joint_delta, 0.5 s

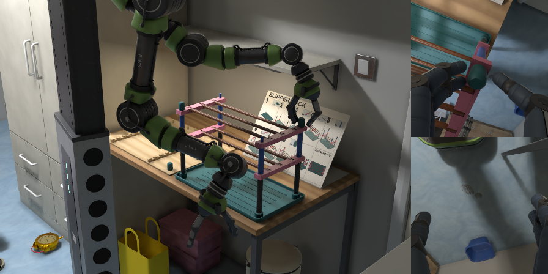R joints 53 -20 97 -31 -102 -52, 153 -408 79, 0 0 -100, 100 0 0, 126, tips 0 -75 146, 12 74 147, -12 74 147. L joints -39 45 52 15 -64 157, 601 -228 315, -5 5 -100, 50 -86 -7, 33, tips 0 26 145, 12 -25 146, -12 -25 146. Torso joints 839. Base. Camera -502 -1652 1007, 42 82 -39, 89 -45 0

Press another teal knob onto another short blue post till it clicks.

R500499501500500500500i500500500m500500500 L520446676495381521506t500503500i500497500m500496500 B500500500
